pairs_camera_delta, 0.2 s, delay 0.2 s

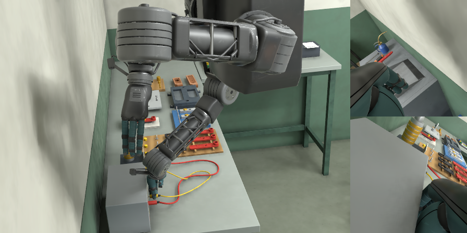R -79 284 1770, 0 90 43, -4 -43 90, 6, tips 13 35 124, 24 56 126, 7 57 125, -10 36 63. L -112 55 1244, -3 85 53, 7 -52 85, 96, tips 15 12 123, 21 -106 124, 4 -106 125, -13 -107 122. Base. Camera 1050, -7 -90 -42

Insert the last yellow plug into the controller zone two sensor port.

R: position x=+3 y=+2 z=+0 rotation rx=-0.5 ry=-1.7 rz=+0.7 grip=+5 thumb thumb_x=+0 thumb_y=-4 thumb_z=+0 index index_x=+0 index_y=+3 index_z=+0 middle middle_x=+0 middle_y=+3 middle_z=+0 ring ring_x=+0 ring_y=+0 ring_z=+0 | L: position x=-1 y=+0 z=+0 | base forward=+0 left=+0 turn_left=+0.0
